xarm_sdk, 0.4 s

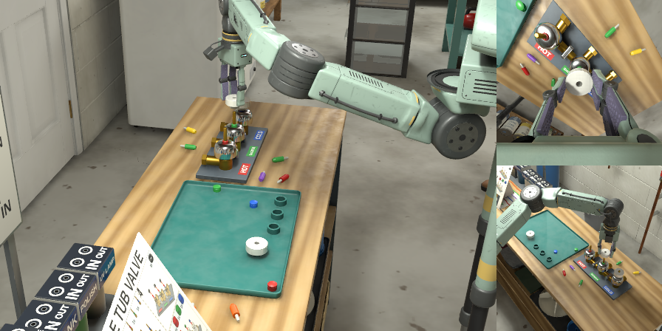R 773 -153 170, 0 0 -100, 78 -62 0, 43. Camera 205 1430 869, 28 -84 -47, -95 -32 1
arm.set_servo_cartesian([772.8, -153.2, 170.2, -180.0, 0.0, 51.7])
arm.set_gripper_position(306)

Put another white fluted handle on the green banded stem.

arm.set_servo_cartesian([773.7, -153.2, 159.1, -180.0, -0.1, 51.7])
arm.set_gripper_position(239)
